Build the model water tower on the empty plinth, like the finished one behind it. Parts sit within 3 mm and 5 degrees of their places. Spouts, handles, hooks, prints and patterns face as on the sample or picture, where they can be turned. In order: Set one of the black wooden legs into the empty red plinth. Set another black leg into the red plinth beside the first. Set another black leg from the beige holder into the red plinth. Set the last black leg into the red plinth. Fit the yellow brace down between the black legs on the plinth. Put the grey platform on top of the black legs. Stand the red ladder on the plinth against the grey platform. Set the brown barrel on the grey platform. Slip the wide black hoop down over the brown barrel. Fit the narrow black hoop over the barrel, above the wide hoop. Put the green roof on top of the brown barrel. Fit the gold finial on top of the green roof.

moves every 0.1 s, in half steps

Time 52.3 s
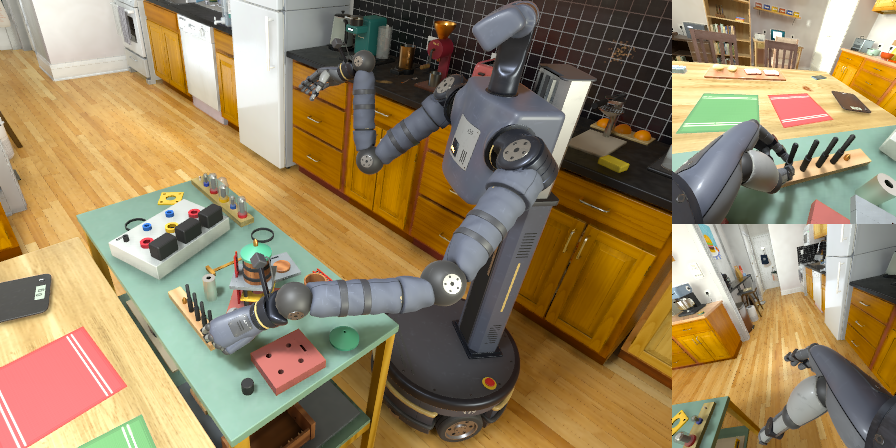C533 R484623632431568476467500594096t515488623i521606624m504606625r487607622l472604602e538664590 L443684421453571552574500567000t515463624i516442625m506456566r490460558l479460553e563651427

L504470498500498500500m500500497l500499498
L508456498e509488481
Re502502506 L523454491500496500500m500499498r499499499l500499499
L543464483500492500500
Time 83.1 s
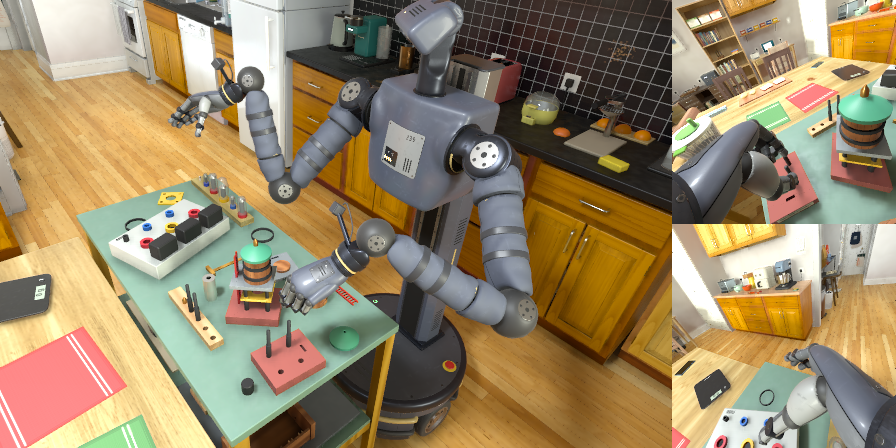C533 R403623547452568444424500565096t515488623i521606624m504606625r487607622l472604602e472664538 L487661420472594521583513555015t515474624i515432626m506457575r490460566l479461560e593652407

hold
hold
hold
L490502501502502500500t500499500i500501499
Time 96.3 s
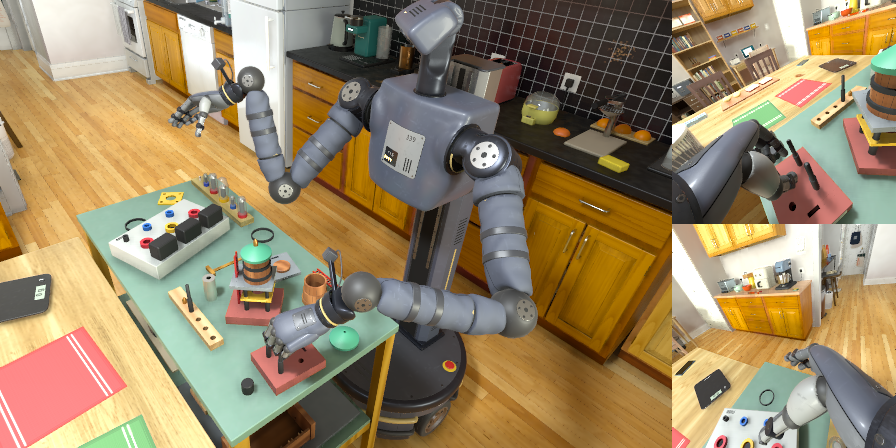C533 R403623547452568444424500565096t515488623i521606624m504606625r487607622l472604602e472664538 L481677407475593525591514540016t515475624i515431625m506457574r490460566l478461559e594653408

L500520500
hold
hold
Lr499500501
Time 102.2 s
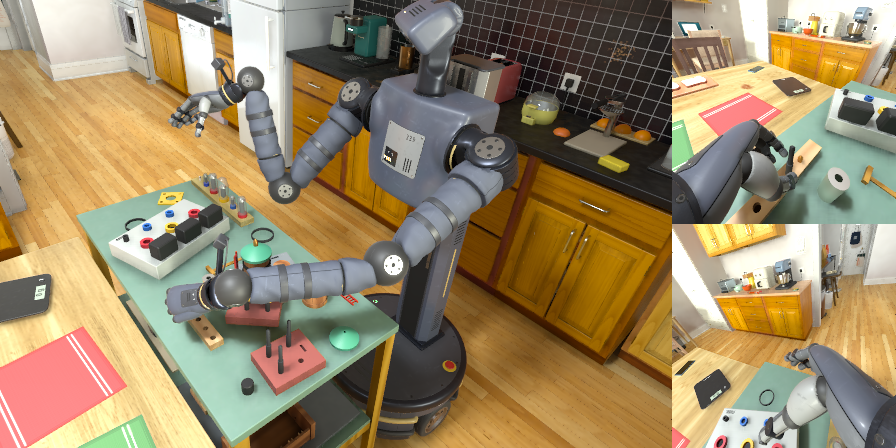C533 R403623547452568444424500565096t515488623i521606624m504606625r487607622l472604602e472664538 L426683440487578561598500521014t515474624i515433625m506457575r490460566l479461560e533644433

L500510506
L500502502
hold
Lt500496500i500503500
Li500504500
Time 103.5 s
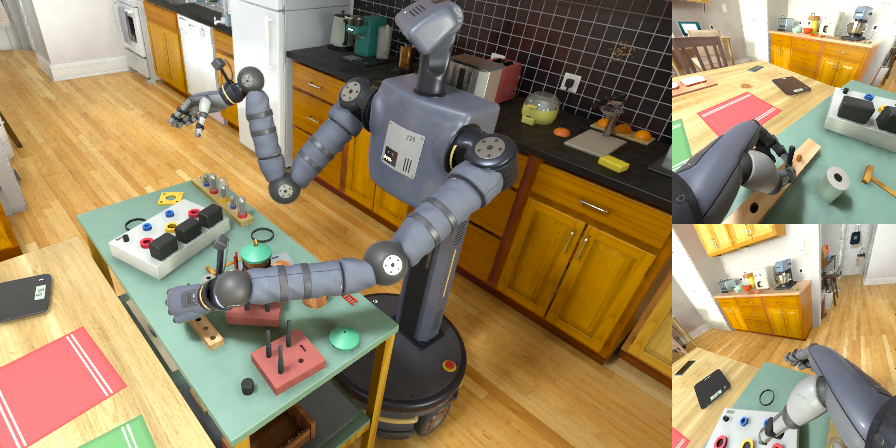C533 R403623547452568444424500565096t515488623i521606624m504606625r487607622l472604602e472664538 L425683440487579561598500521002t515466624i516442626m506457575r490460566l479461560e533645433

Lt500495498i500505498m500500498r500500499l500500499
Lt501490497i501510496m500500497r500500497l500500497
Lt502488496i502511496m500500497l501500497
Lm500500497r500500497
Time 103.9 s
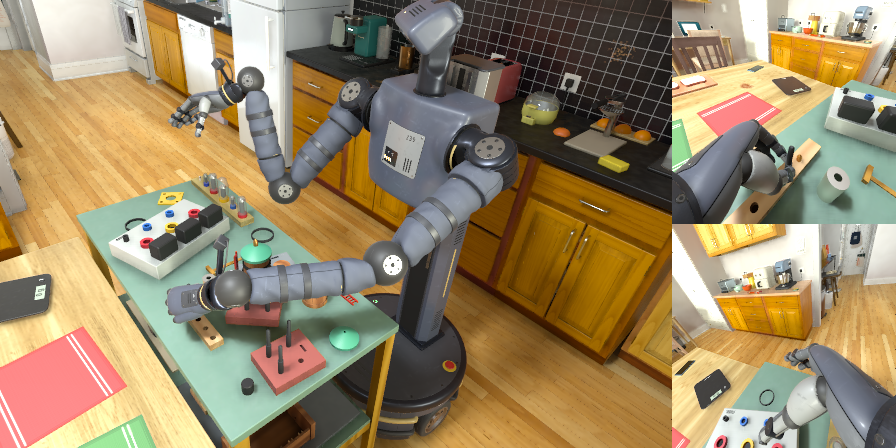C533 R403623547452568444424500565096t515488623i521606624m504606625r487607622l472604602e472664538 L425684440487579561598500521000t515465624i516443625m506457572r490460563l479461557e533645433

Lt501488496i502511496m500500497r500500497l501499497
Lm500500497r500500497
Lm500500497r500500497l500500498
L500498500m500500497r500500497l500500498
L500490500
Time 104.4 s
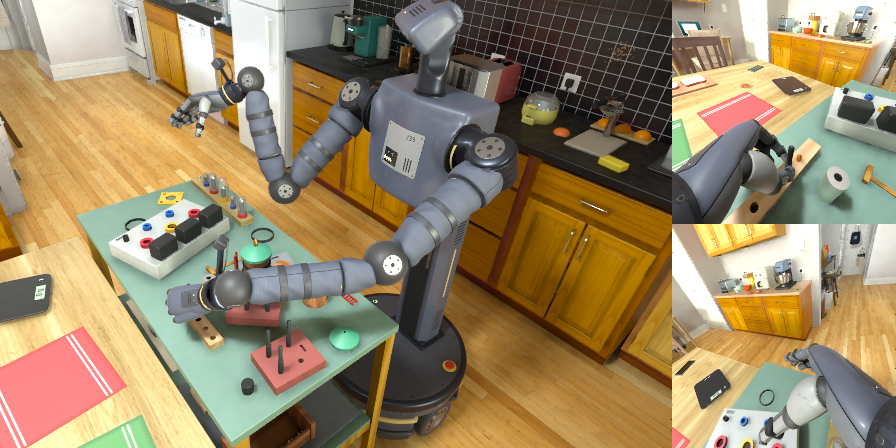C533 R403623547452568444424500565096t515488623i521606624m504606625r487607622l472604602e472664538 L425683440487578561598500521000t515465624i516443625m506456567r491460559l479460553e533645433

L502476500500498498500m500500497r500499498l500499498
L506456498
L514438493500496500500
L535428480500492500500m500499498r499499499l500499499e543502448
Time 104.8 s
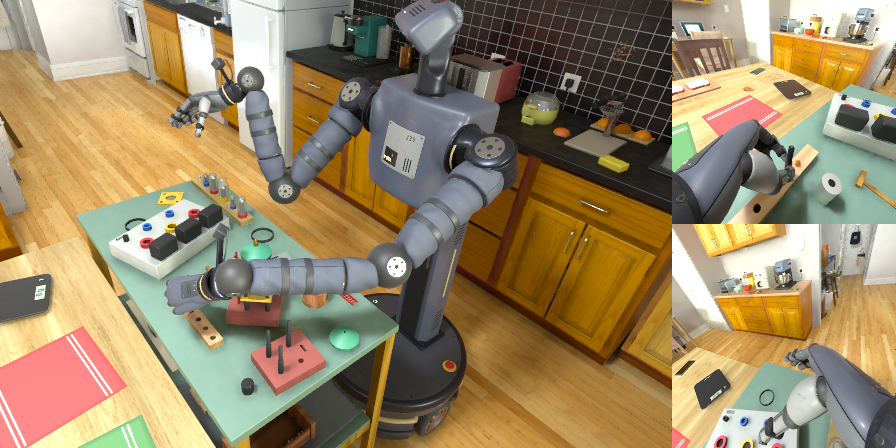C533 R403623547452568444424500565096t515488623i521606624m504606625r487607622l472604602e472664538 L427675440486579560597500523000t515465624i516443625m506456565r491459558l479459552e535644430

L560428468500486500500
L577426459500482500500
L587424455500480500500t502489497r500499499
L593426453500478500500
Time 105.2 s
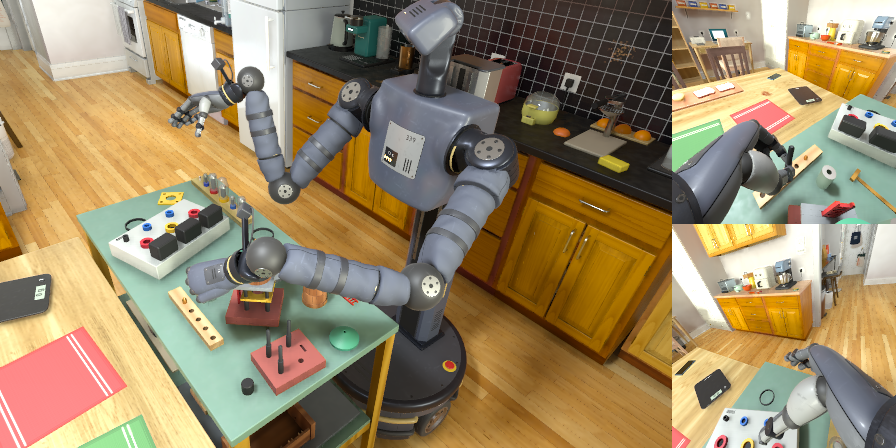C533 R403623546452568444424500565096t515488623i521606624m504606625r487607622l472604602e472664538 L441659432478579557594500535000t515465624i516443625m506455563r490458557l478458551e551646416

L597434450500476500500
L603446446502476500500
L608458442502474500500
L612478441500472498500
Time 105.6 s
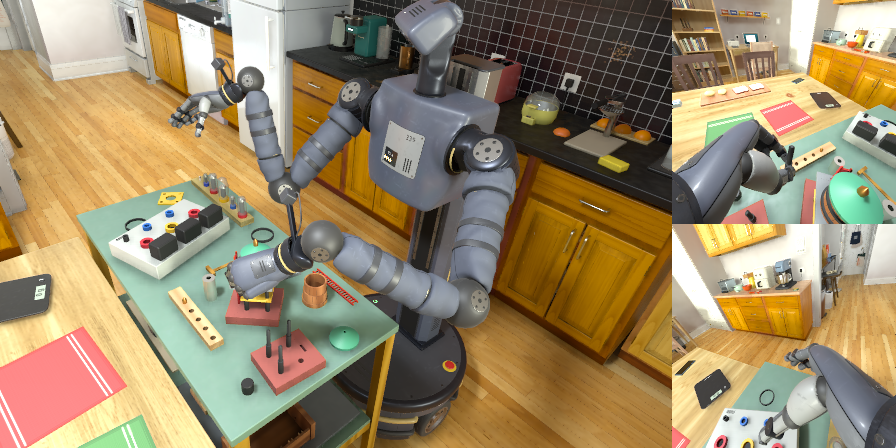C533 R403623547452568444424500565096t515488623i521606624m504606625r487607622l472604602e472664538 L463647421467579552585501552000t516465624i516443625m506455563r490458556l478458551e572647407

L612498441500472498500
L606522444500474500500
L595546450500478500500
L573576460500484498500
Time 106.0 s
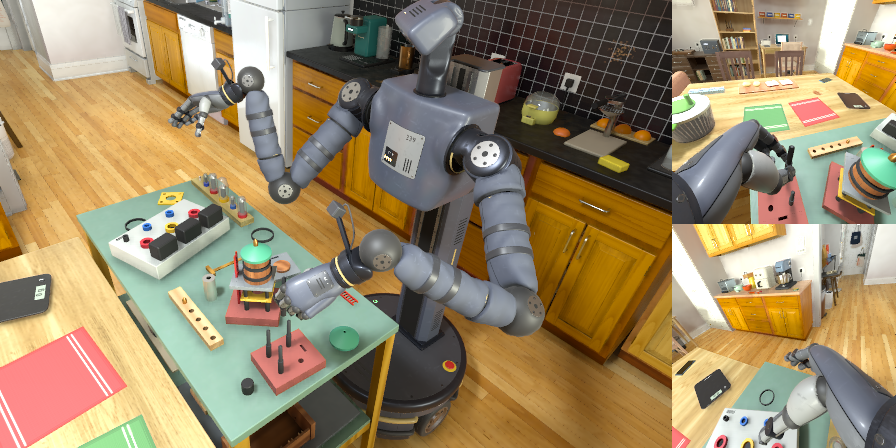C533 R403623547452568444424500565096t515488623i521606624m504606625r487607622l472604602e472664538 L487653408457579544572501569000t516465624i516443625m506455563r490458556l478458551e602649406

L548596473500488498500
L525598487
L510588495500498500500e531518520
L502562498
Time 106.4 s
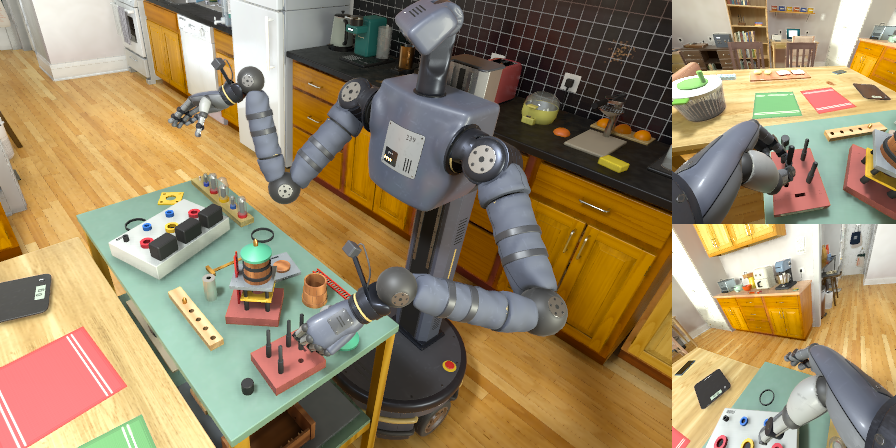C533 R403623547452568444424500565096t515488623i521606624m504606625r487607622l472604602e472664538 L492671405456579542570500572000t516465624i516443625m506455563r490458556l478458551e609652409

L502538500
L500516500
L500506500
hold
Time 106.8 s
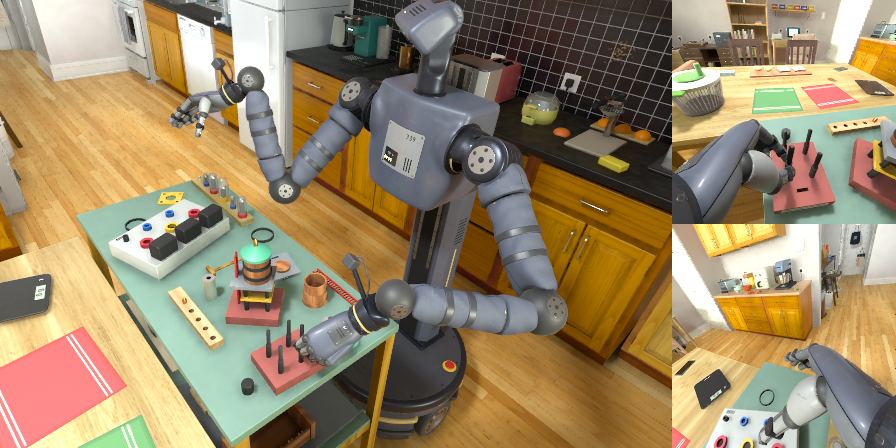C533 R403623547452568444424500565096t515488623i521606624m504606625r487607622l472604602e472664538 L492676405456579542570500572000t516465624i516443625m506455563r490458556l478458551e610653410

hold
L500502500502500500500
L500506500504500500500
L500508500504500500500
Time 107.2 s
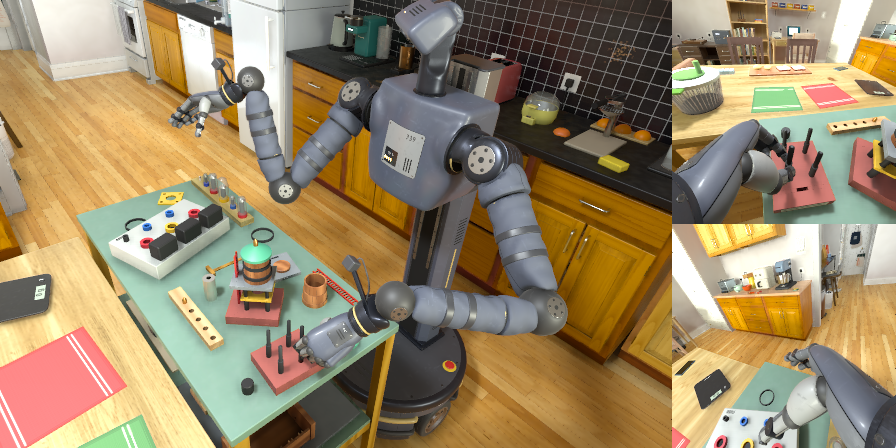C533 R403623547452568444424500565096t515488623i521606624m504606625r487607622l472604602e472664538 L492677405456579544570499572000t516465624i516443625m506455563r490458556l478458551e610653411

L500508500504500498500
L500508500
L500508500502500500500
L500508500
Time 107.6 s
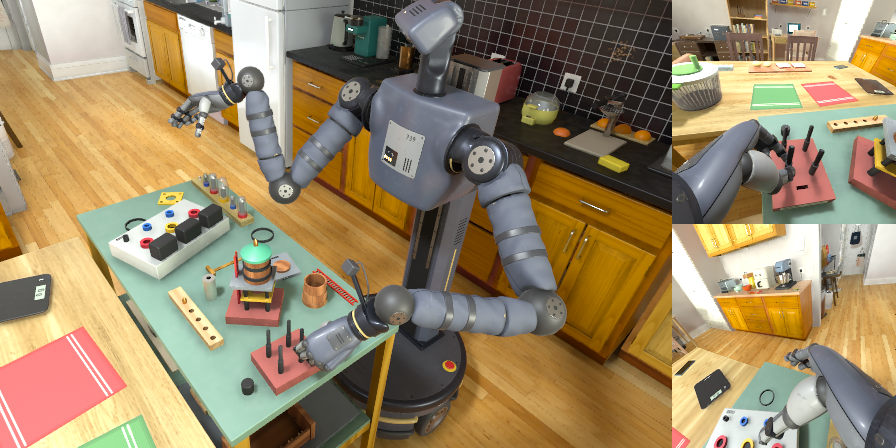C533 R403623547452568444424500565096t515488623i521606624m504606625r487607622l472604602e472664538 L492679405456578545570497572000t516465624i516443625m506455563r490458556l478458551e610654411

L500508500
L500508500
L500508500
hold
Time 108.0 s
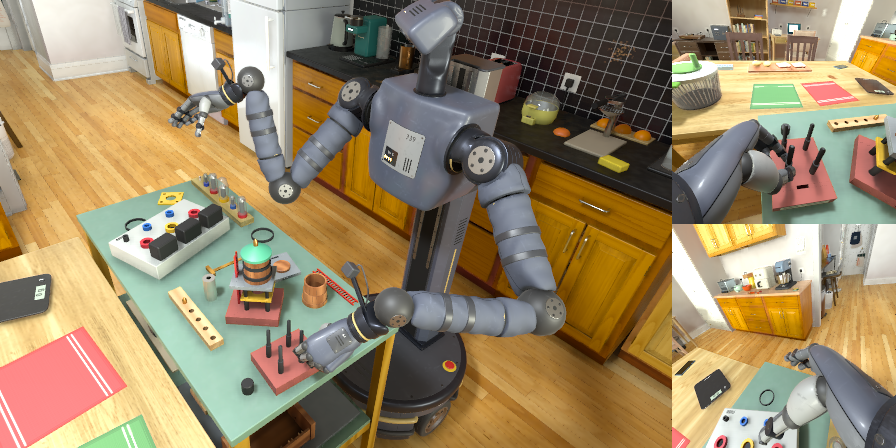C533 R403623547452568444424500565096t515488623i521606624m504606625r487607622l472604602e472664538 L492680405456578545570498572000t516465624i516443625m506455563r490458556l478458551e610654411

hold
hold
L500502500
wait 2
L500504500
L500508500
hold
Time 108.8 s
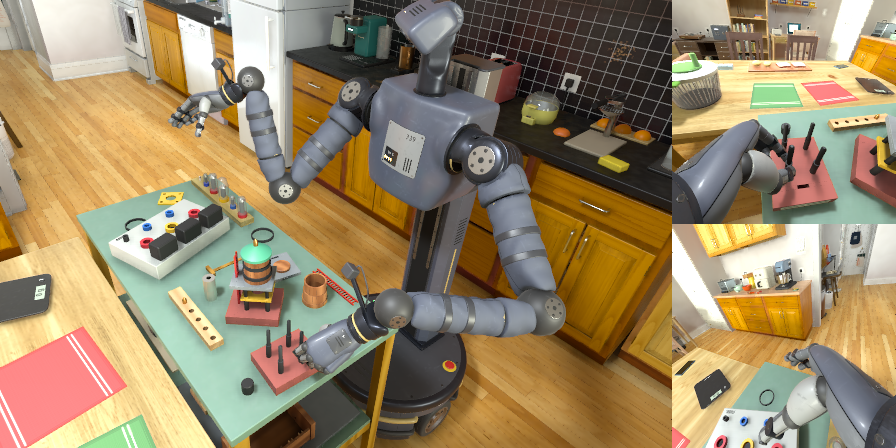C533 R403623547452568444424500565096t515488623i521606624m504606625r487607622l472604602e472664538 L492681405456578545570497572000t516465624i516443625m506455563r490458556l478458551e610655411

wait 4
Lt502480492i503518492
Lt502481493
Lt501494498i501506498
Lt500501500i499499500
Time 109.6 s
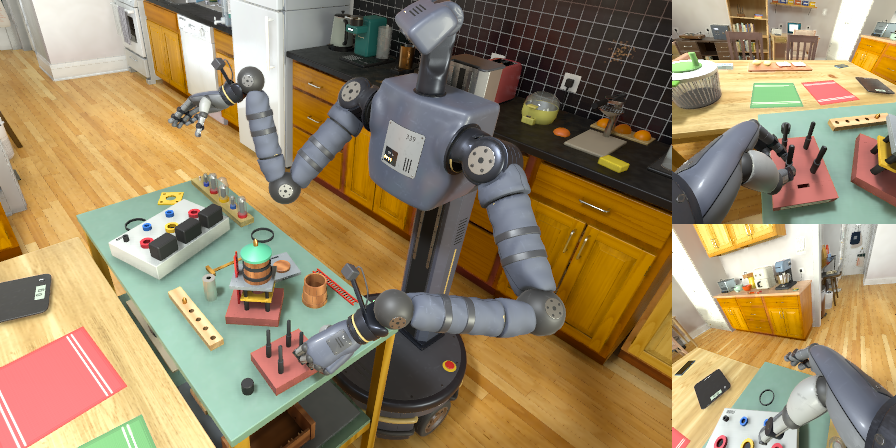C533 R403623547452568444424500565096t515488623i521606624m504606625r487607622l472604602e472664538 L492681405456578545570497572001t516465624i517443625m506455563r490458556l478458551e610655411

L500500500t500503500i499498500
Lt499504500i499497500
Lt500504500i500496500
Lt499506500i499492500m500500502r500500503l500501501
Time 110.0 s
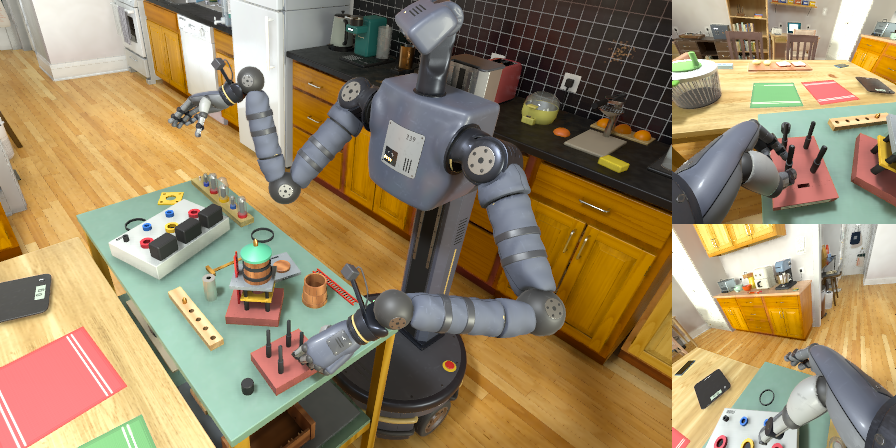C533 R403623547452568444424500565096t515488623i521606624m504606625r487607622l472604602e472664538 L492681405456578545570497572009t516470624i516438625m506455564r490458557l478459551e610655411

Lm500501507r500501504l500502505
Lm500501505r500502507l500501504
Ll500501503
Lm500501504r500501505l500500502
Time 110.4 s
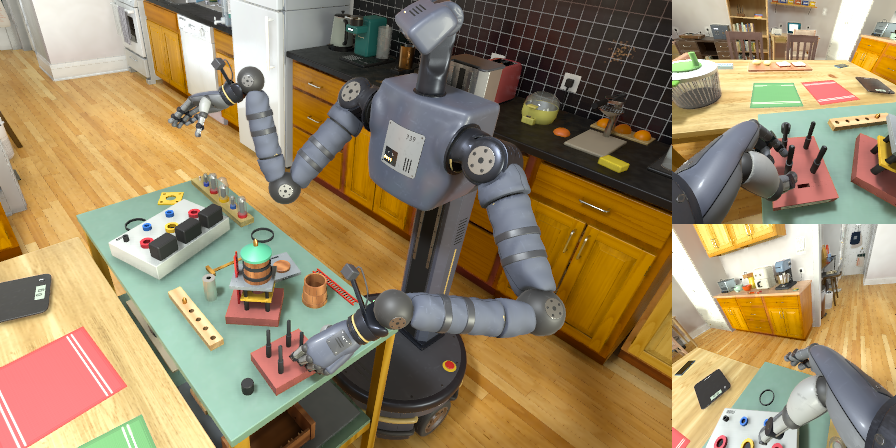C533 R403623547452568444424500565096t515488623i521606624m504606625r487607622l472604602e472664538 L492681405456578545570497572013t515473624i515433625m506456569r490460563l478460556e610655411

Lr500500502
Lr500500502l501500502
Lm500500502
Lm500499502l500500502
L500498500l500500502
L500490500
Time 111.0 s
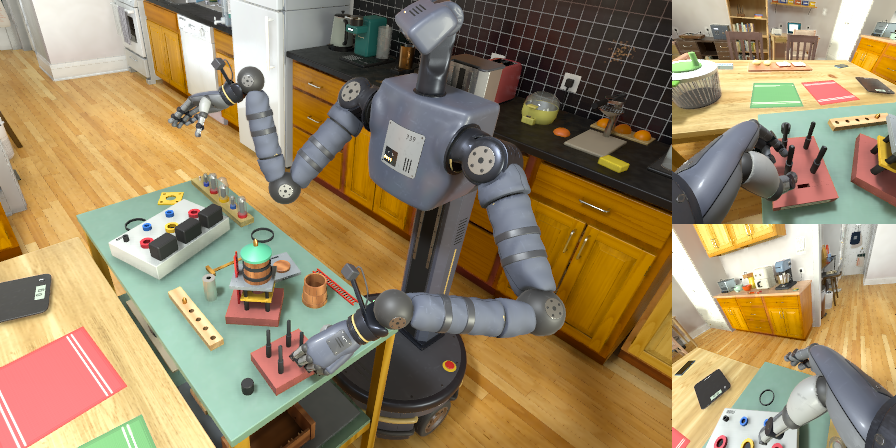C533 R403623547452568444424500565096t515488623i521606624m504606625r487607622l472604602e472664538 L492681405456578545570497572013t515473624i515433625m507457574r490460566l478460559e610655411

L500478502
L500460502498500500500
L498448506492500498500
L491454519478500493500
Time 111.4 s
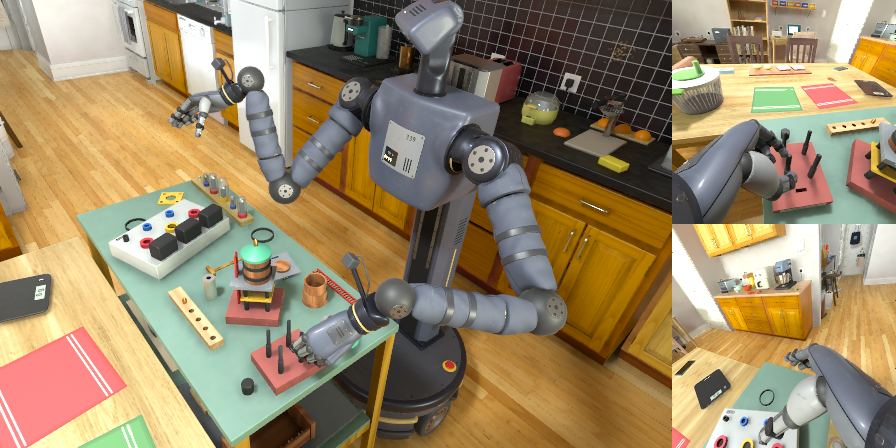C533 R403623547452568444424500565096t515488623i521606624m504606625r487607622l472604602e472664538 L492673406457579543570499572013t515473624i515433625m507457574r490460566l478460560e609653410

L486468533467502488500
L484484537461504486500
L484500535461502486500
L488516525473502490500
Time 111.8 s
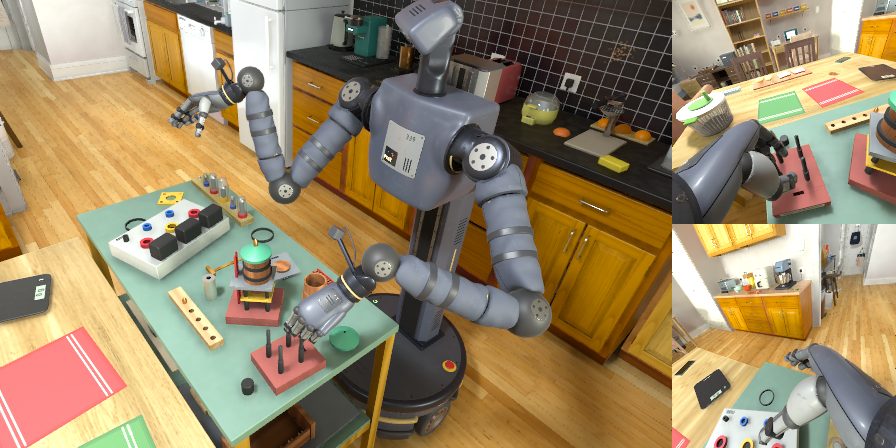C533 R403623547452568444424500565096t515488623i521606624m504606625r487607622l472604602e472664538 L489670412466592521571510570013t515473624i515433625m507457574r490460566l478460560e600654409

L495526514486502495500
L500528504
L500524502
L500522502
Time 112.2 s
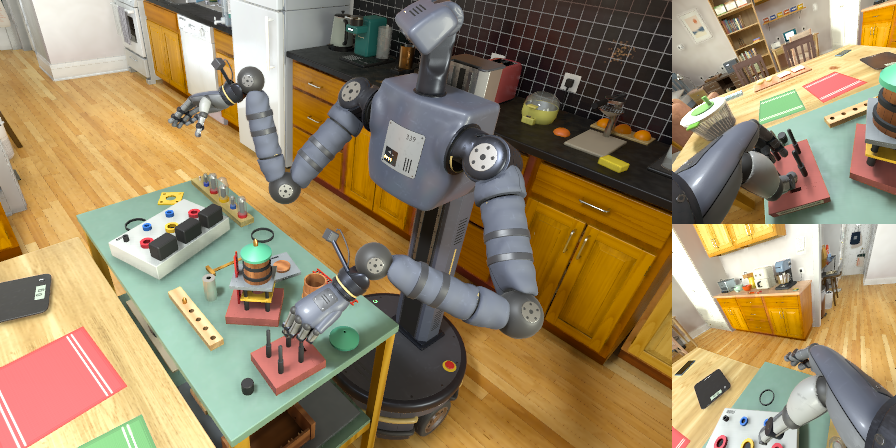C533 R403623547452568444424500565096t515488623i521606624m504606625r487607622l472604602e472664538 L488675413468593515572513568013t515473624i515433625m507457574r490460566l478460560e599656410

L500524502t500501500i500499500
L500522500
L500520500
L502520500m499500501
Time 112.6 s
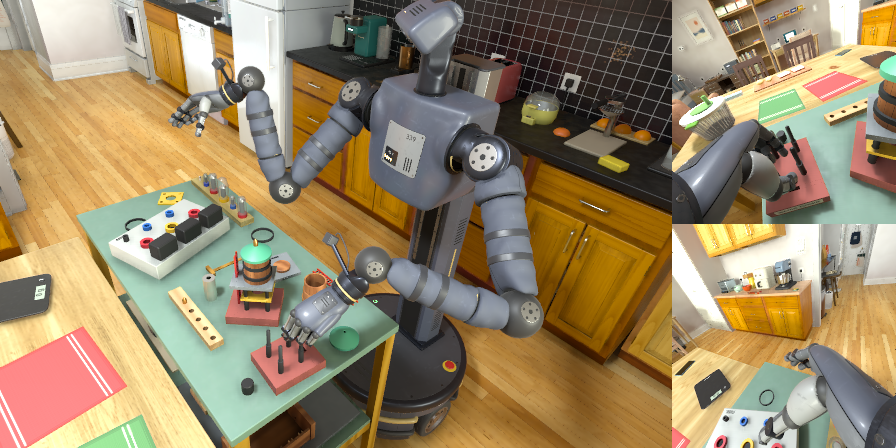C533 R403623547452568444424500565096t515488623i521606624m504606625r487607622l472604602e472664538 L488677413467593515572514568015t515474624i515432625m506457573r490460565l478460560e599657411

hold
Lm500500502
Lr500500501
Lr500500502
hold
L500522500m500499503
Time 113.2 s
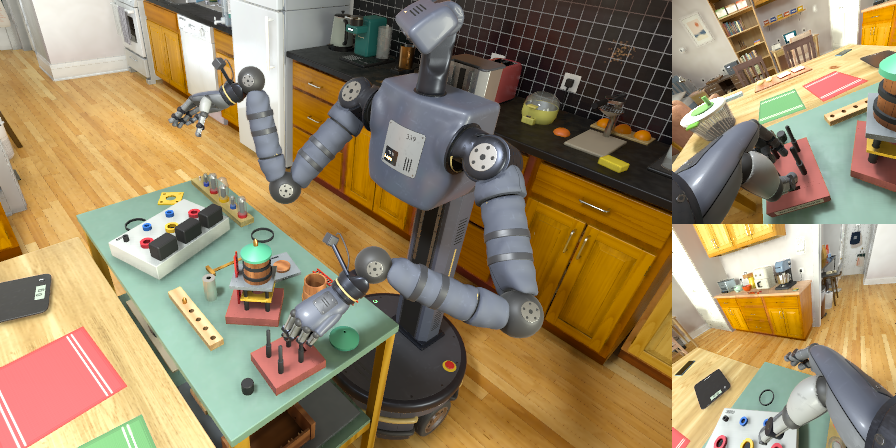C533 R403623547452568444424500565096t515488623i521606624m504606625r487607622l472604602e472664538 L488677413467594514572515568015t515474624i515432625m506457574r490460566l478460560e599657411

L500524500
hold
Lm500500502r499500501
L502526500
hold
L502524500
L502514500
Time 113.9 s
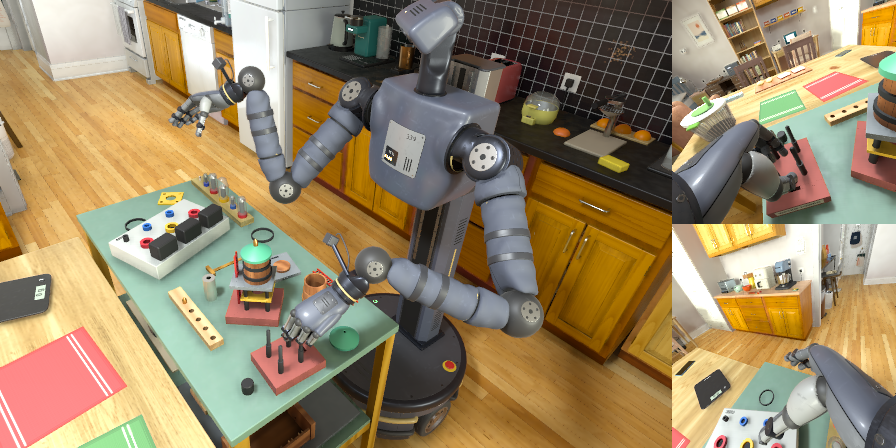C533 R403623547452568444424500565096t515488623i521606624m504606625r487607622l472604602e472664538 L488677413467594513572515568015t515474624i515432625m506456574r490460566l478460560e599657411

L502502500m500500503
L506478496
L514452493r500500501
L521432491m500500499e508464474
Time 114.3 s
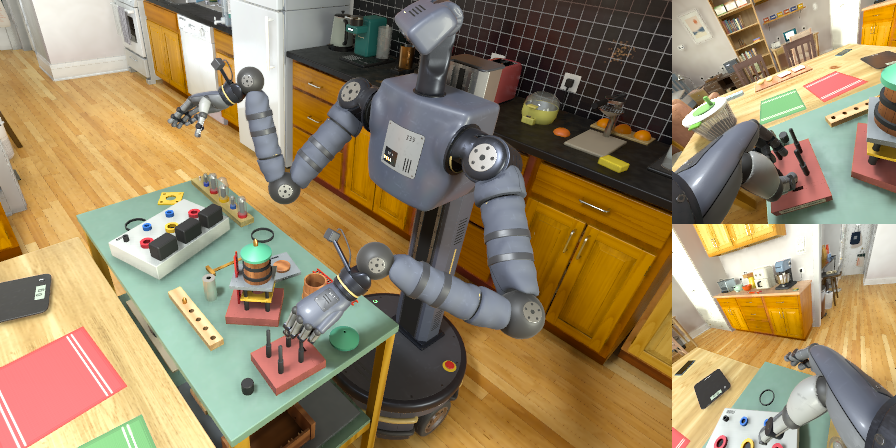C533 R403623546452568444424500565096t515488623i521606624m504606625r487607622l472604602e472664538 L489672413468594515572513568015t515474624i515432625m506457576r489460567l478460560e599655410

L523432491r501500499
L517448491m500500498
L510468495r500500499
L504486496
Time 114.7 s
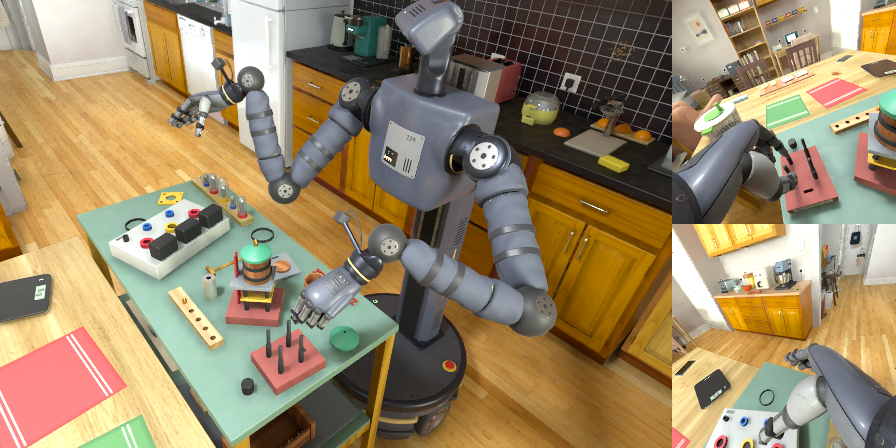C533 R403623547452568444424500565096t515488623i521606624m504606625r487607622l472604602e472664538 L493661411468593516572513568015t515474624i515432625m506456575r490460566l478460560e601649406

hold
hold
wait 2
R500498500 L500496500
R500488500e500488500 L500488500e498488500
